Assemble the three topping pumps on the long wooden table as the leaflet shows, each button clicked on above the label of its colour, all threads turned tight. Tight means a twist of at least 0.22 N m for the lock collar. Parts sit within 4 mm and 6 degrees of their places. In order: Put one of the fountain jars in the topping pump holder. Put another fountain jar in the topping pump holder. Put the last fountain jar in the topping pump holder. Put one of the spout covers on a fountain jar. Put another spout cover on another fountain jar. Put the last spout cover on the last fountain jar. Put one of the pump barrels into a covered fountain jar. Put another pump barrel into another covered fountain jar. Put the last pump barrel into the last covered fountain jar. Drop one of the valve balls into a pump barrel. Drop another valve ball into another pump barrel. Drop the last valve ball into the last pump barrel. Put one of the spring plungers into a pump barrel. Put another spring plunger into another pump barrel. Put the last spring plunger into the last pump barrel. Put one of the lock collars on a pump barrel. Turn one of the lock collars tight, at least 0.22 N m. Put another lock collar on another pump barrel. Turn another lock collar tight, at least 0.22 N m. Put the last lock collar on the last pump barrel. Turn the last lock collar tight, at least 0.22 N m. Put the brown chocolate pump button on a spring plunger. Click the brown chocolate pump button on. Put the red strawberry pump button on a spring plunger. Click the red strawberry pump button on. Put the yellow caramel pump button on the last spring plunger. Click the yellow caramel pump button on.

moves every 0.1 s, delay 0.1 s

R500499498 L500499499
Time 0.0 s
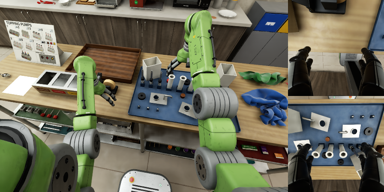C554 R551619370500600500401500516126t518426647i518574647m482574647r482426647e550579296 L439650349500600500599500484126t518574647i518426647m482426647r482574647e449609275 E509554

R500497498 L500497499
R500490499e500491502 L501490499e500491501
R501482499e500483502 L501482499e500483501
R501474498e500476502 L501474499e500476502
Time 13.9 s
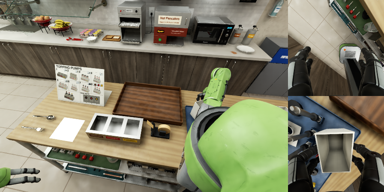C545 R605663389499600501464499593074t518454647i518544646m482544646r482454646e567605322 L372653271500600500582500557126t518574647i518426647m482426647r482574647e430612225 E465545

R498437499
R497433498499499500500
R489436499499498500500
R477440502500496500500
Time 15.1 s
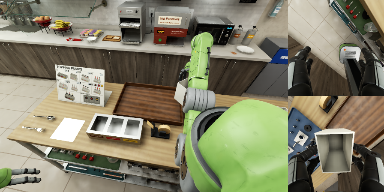C545 R561624395500600500442500582074t518454647i518544646m482544646r482454646e544586323 L372655271500600500582500557126t518574647i518426647m482426647r482574647e430613225 E465545

R436498505500489501500
R435498502500489501500
R435498498500489501500
R435498495500489500500
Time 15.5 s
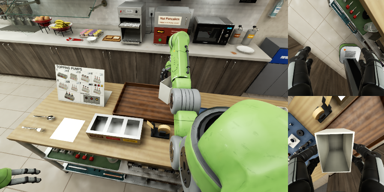C545 R534624398500600500430500572074t518454647i518544646m482544646r482454646e532586324 L372654271500600500582500557126t518574647i518426647m482426647r482574647e430613225 E465545

R436498492500489500500
R436498489500489501500
R437498486500489501500
R438499483500489501500
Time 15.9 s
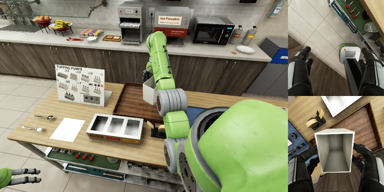C545 R508624395500600500420500560074t518454647i518544646m482544646r482454646e521587323 L372655271500600500582500557126t518574647i518426647m482426647r482574647e431613225 E465545

R438499480500489501500
R440498477500489501500
R441498474500489500500
R442498471500489500500
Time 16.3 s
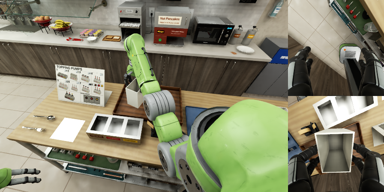C545 R483624387500600500411500546074t518454647i518544646m482544646r482454646e509587319 L372655271500600500582500557126t518574647i518426647m482426647r482574647e431613225 E465545

R442499470500489501500
R442499470500489501500
R443499471500490501500
R442498473500490501500
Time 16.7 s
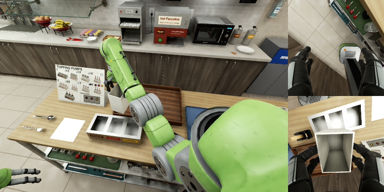C545 R459624376500600500405500532074t518454647i518544646m482544646r482454646e498588315 L372655271500600500582500557126t518574647i518426647m482426647r482574647e431613225 E465545

R442501475500490501500
R442504476500490501500
R451515480500492501500
R465530485500494501500
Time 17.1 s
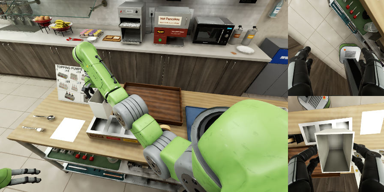C545 R434625366500600499402500518074t518454647i518544646m482544646r482454646e484589314 L372655271500600500582500557126t518574647i518426647m482426647r482574647e431614225 E465545

R482538492501497501500
R495534496
R502523499
R504514500500500501500
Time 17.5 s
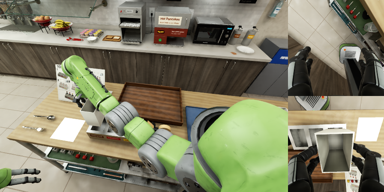C545 R427639363500600500401500515074t518454647i518544646m482544646r482454646e482599312 L373655271500600500582500557126t518574647i518426647m482426647r482574647e432613225 E465545

R503506501
R502502500
hold
hold
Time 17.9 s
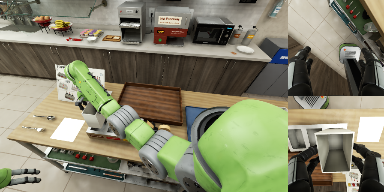C545 R427642363500600500401500515074t518454647i518544646m482544646r482454646e482601313 L372655271500600500582500557126t518574647i518426647m482426647r482574647e431613225 E465545

hold
hold
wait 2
R503499499
R504499499
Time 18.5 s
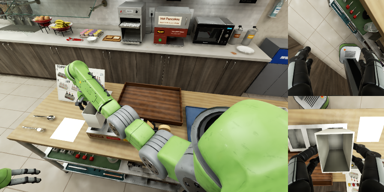C545 R427642363499600500401500515074t518454647i518544646m482544646r482454646e482601313 L372655271500600500582500557126t518574647i518426647m482426647r482574647e431613225 E465545

hold
hold
hold
R502506499
R502513498
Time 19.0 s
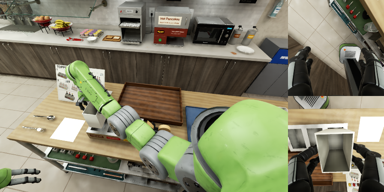C545 R428642363499600500401499515074t518454647i518544646m482544646r482454646e482602312 L372655271500600500582500557126t518574647i518426647m482426647r482574647e431613225 E465545

R502516498
R501515499500500500500
R501517499
R501521499
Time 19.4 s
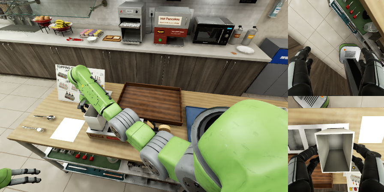C545 R428649363500600499401500515074t518454647i518544646m482544646r482454646e483606312 L372655271500600500582500557126t518574647i518426647m482426647r482574647e431613225 E465545

R502528499
R502532499
R502530499
R502524499
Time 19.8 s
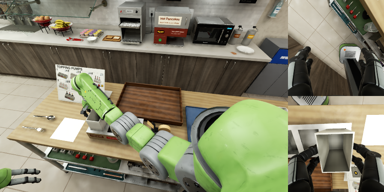C545 R428661363500600499401500515074t518454647i518544646m482544646r482454646e484611311 L372655271500600500582500557126t518574647i518426647m482426647r482574647e431613225 E465545

R502516499
R502509499
hold
hold
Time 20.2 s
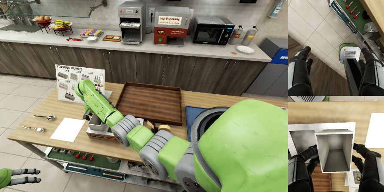C545 R428668363500600499401500515074t518454647i518544646m482544646r482454646e484613311 L372655271500600500582500557126t518574647i518426647m482426647r482574647e431613225 E465545

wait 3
R502499499t500510499i500483498m500483498r500519498
Rt499500500i500500501m500500501r500500501
Rt500499500i500501500m500501500r500499500
Rt500498500i500501500m500501500r500499500
Rt500498500i500501500m500501500r500498500
Rt500497500i500502500m500502500r500498500
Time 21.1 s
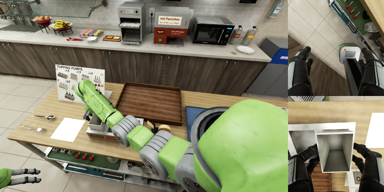C545 R428668363500600500401500515080t518451647i518547647m482547647r482452647e484613311 L372655271500600500582500557126t518574647i518426647m482426647r482574647e431613225 E465545

Rt500496500i500506500m500506500r500495500
Rt500498500r500497500
Rt500499500i500504500m500504500
Rm500501500
R501493499
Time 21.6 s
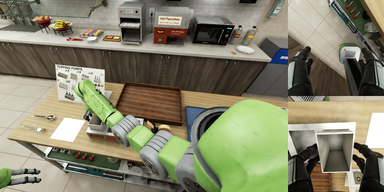C545 R428668363500600499401500515088t518448647i518552647m482552647r482448647e484614311 L372655271500600500582500557126t518574647i518426647m482426647r482574647e431613225 E465545

R501483499
R501474500
R502470500
R502471499
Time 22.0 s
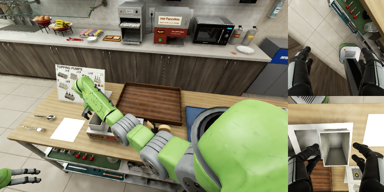C545 R428659363500600500401500515088t518448647i518552647m482552647r482448647e484611311 L372655271500600500582500557126t518574647i518426647m482426647r482574647e431613225 E465545

R502477499
R501484499
R501490500
R501494499
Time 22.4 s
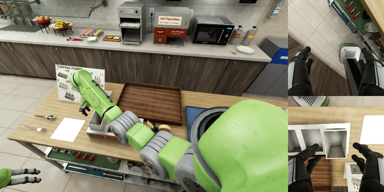C545 R428652363500600500401500515088t518448647i518552647m482552647r482448647e483607312 L372655271500600500582500557126t518574647i518426647m482426647r482574647e431613225 E465545

hold
R502498499
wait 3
B497499500
B489494500
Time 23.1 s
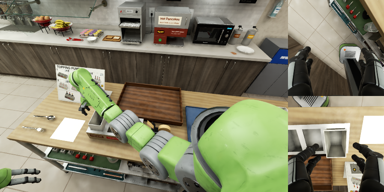C545 R428652363500600499401500515088t518448647i518552647m482552647r482448647e483607312 L372655271500600500582500557126t518574647i518426647m482426647r482574647e431613225 E465545

B478488501
B466481501
B455476501
B447471501
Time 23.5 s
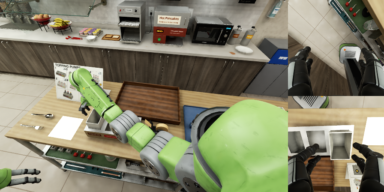C545 R429652362500600499401500515088t518448647i518552647m482552647r482448647e489607309 L374655270500600500582500557126t518574647i518426647m482426647r482574647e438613222 E465545

B443469502
R502499499 B442468502
B444469501
B447471501
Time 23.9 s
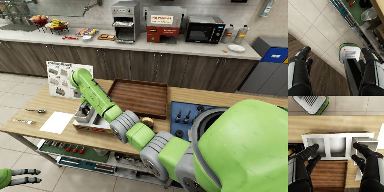C545 R427651363499600500401500515088t518448647i518552647m482552647r482448647e484607311 L372654271500600500582500557126t518574647i518426647m482426647r482574647e433614224 E465545

B454475501
B464481501
B475486501
B487493501
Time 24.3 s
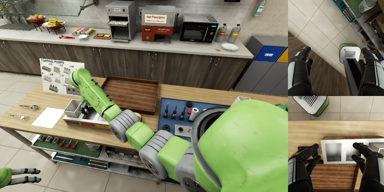C545 R427651364499600500401500515088t518448647i518552647m482552647r482448647e482607313 L371654271499600500582500557126t518574647i518426647m482426647r482574647e430614226 E465545

hold
hold
hold
hold
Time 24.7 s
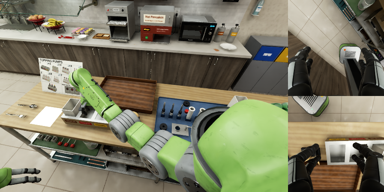C545 R427652363500600499401500515088t518448647i518552647m482552647r482448647e483607312 L372655271500600500582500557126t518574647i518426647m482426647r482574647e431614225 E465545

hold
hold
hold
hold
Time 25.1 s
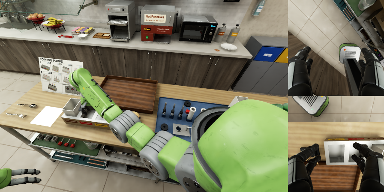C545 R428651363500600500401500515088t518448647i518552647m482552647r482448647e483607312 L372654271500600500582500557126t518574647i518426647m482426647r482574647e431614225 E465545

hold
hold
R515499497500502500500t500496500i500504500m500504500r500496500
R533499494500504500500t500490500i500509500m500509500r500490500
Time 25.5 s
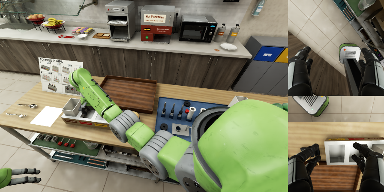C545 R428652363500600499401500515088t518448647i518552647m482552647r482448647e485608311 L372655271500600500582500557126t518574647i518426647m482426647r482574647e431613225 E465545

R551499492500506500500t500485500i500514500m500514500r500485500
R562499492500508500500i500515500m500515500r500484500
R567500492500509499500t500492500
R568500493499510499500t500494500
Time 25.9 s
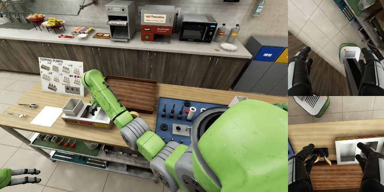C545 R448651360499600500403499524119t518433647i518568647m482568647r482431647e499616305 L372654271500600500582500557126t518574647i518426647m482426647r482574647e431613225 E465545

R568500499499511498500
R568500505499512498500t500499500
R567500514499514499500
R565500521499515499500
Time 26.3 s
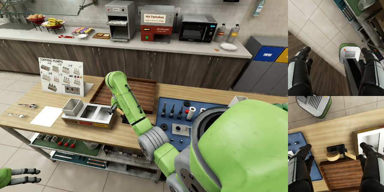C545 R475651361499600500408499539126t518429647i518571647m482571647r482429647e514617299 L372655271500600500582500557126t518574647i518426647m482426647r482574647e431613225 E465545

R565500525500515499500
R565500524500516499500
R566500520500516499500
R566499516500516499500
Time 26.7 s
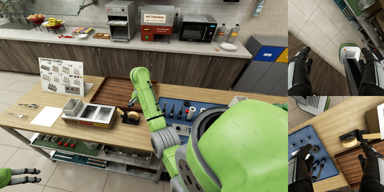C545 R501651370499600500419499558126t518429647i518571647m482571647r482429647e524617302 L372655271500600500582500557126t518574647i518426647m482426647r482574647e431613225 E465545

R568499512500516499500
R568499508500516499500
R568499503500516499500
R568499499500516499500
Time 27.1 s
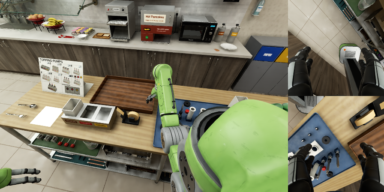C545 R528651375499600500434500575126t518429647i518571647m482571647r482429647e533616303 L372655271500600500582500557126t518574647i518426647m482426647r482574647e431613225 E465545

R568499495500516499500
R567499491500516499500
R566499486500516499500
R566499482500516499500
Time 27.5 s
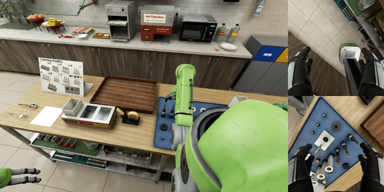C545 R556651373499600500452500588126t518429647i518571647m482571647r482429647e543616302 L372654271500600500582500557126t518574647i518426647m482426647r482574647e430613225 E465545

R564499478500516499500
R563499475500516499500
R561499470500515499500
R559499467500515499500
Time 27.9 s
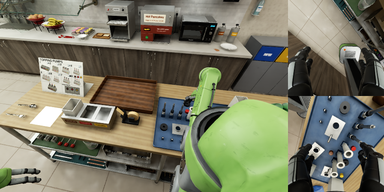C545 R582651364499600500474500596126t518429647i518571647m482571647r482429647e552616299 L372654271500600500582500557126t518574647i518426647m482426647r482574647e430614225 E465545

R557499463500516499500
R555499461500516499500
R555499460500515499500
R555499462499515499500
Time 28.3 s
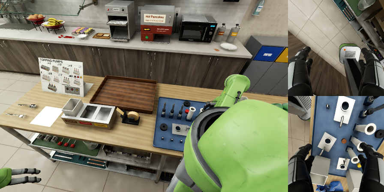C545 R605651349499600500495500600126t518429647i518571647m482571647r482429647e560616294 L372654271500600500582500557126t518574647i518426647m482426647r482574647e430614225 E465545

R558499466499514499500
R560499471500513499500
R561499476500511499500
R558499480500510499500
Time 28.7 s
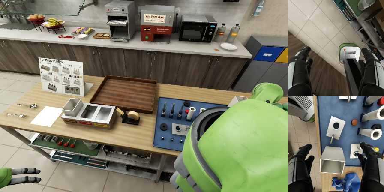C545 R629651337499600500515500599126t518429647i518571647m482571647r482429647e574615294 L372654271500600500582500557126t518574647i518426647m482426647r482574647e430613226 E465545

R548499485500509499500
R535498489500506499500
R521498492500504498500
R512498495
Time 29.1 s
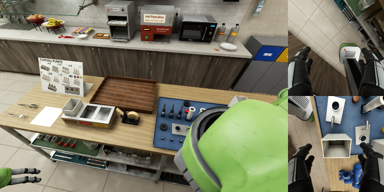C545 R647651331499600499526501597126t518429647i518571647m482571647r482429647e585612294 L371654271500600500582500557126t518574647i518426647m482426647r482574647e429614225 E465545

R504499498501501499500
hold
hold
hold
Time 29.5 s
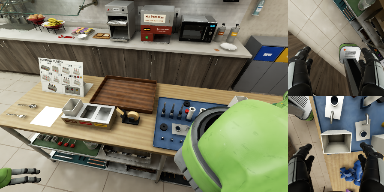C545 R650651330500600500527500596126t518429647i518571647m482571647r482429647e586612294 L372654271500600500582500557126t518574647i518426647m482426647r482574647e430614225 E465545

hold
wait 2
R498498498
hold
R498499498
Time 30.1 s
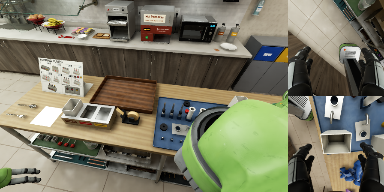C545 R649651330500600500527500596126t518429647i518571647m482571647r482429647e585613294 L372654271500600500582500557126t518574647i518426647m482426647r482574647e430614225 E465545

hold
hold
hold
R500511500500499500500
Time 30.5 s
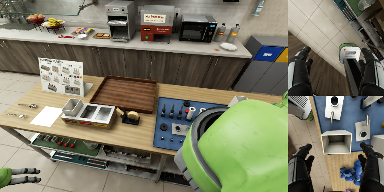C545 R649651330500600500527500596126t518429647i518571647m482571647r482429647e585613294 L372654271500600500582500557126t518574647i518426647m482426647r482574647e430614225 E465545

R500524501500498499500e497511500
R499532501
R499531500
R499526499500500500500
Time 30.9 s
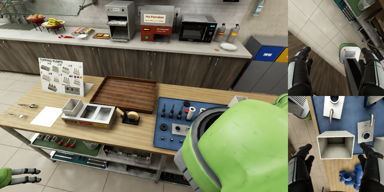C545 R649663331500600500525500597126t518429647i518571647m482571647r482429647e584618294 L372655271500600500582500557126t518574647i518426647m482426647r482574647e430614225 E465545

R500517498
R500510498
R500505498
R499502499
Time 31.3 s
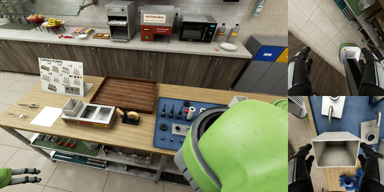C545 R649669331500600499525501597126t518429647i518571647m482571647r482429647e583621293 L372655271500600500582500557126t518574647i518426647m482426647r482574647e430614225 E465545

hold
hold
hold
R500499498
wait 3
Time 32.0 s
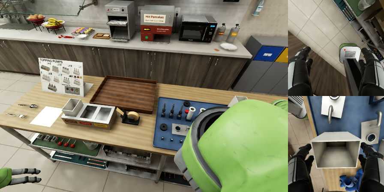C545 R649669331500600499525500597126t518429647i518571647m482571647r482429647e583621293 L372655271500600500582500557126t518574647i518426647m482426647r482574647e430614225 E465545

Rt500506500i500495500m500495500r500505500
Rt500511500i500490500m500489500r500511500
Rt500511500i500489500m500489500r500511500
Ri500494500m500494500r500506500
Rt500502502i500492502m500492502r500507502
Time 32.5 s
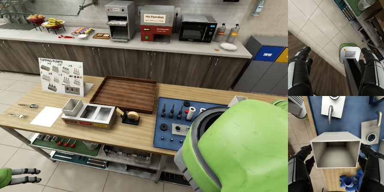C545 R649669331500600499525500597107t518439647i518562647m482562647r482438647e583621293 L372655271500600500582500557126t518574647i518426647m482426647r482574647e430614225 E465545

Rt500513503i500476503m500476503r500523503
Rt500524502i500461501m500461501r500538501
Rt500525501m500462500r500538500
Rr500538500
hold
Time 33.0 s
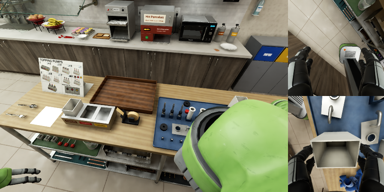C545 R649669331500600499525501597104t518440648i518560648m482560648r482440648e583621293 L372655271500600500582500557126t518574647i518426647m482426647r482574647e430614225 E465545

R500494499
R500483499
R500469499
R499456498
R499447498
